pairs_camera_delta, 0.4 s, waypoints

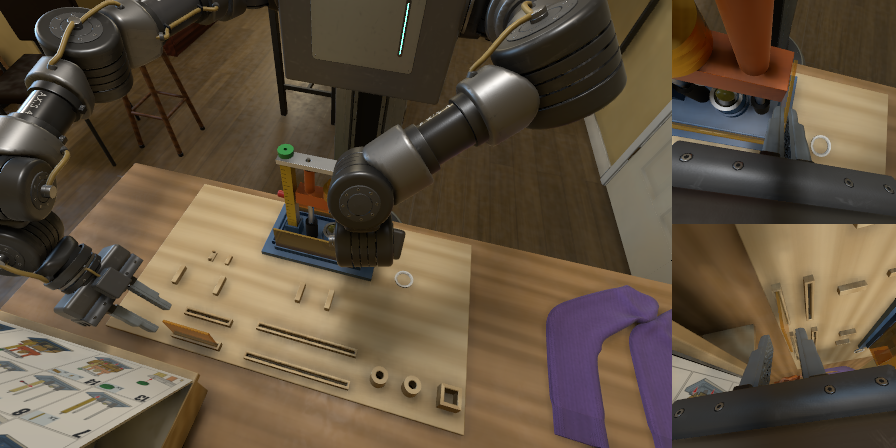R -294 148 558, 53 62 57, 26 -77 59, 28. L 67 22 658, 14 1 99, 96 23 -14, 3. Base. Camera 1442, 2 -61 -80

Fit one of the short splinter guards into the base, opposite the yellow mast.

R: position x=+15 y=+18 z=+16 rotation rx=+0.0 ry=-0.1 rz=+0.0 | L: position x=-2 y=+6 z=+9 rotation rx=-0.3 ry=+0.3 rz=-0.3 grip=-3 | base forward=+0 left=+0 turn_left=+0.0
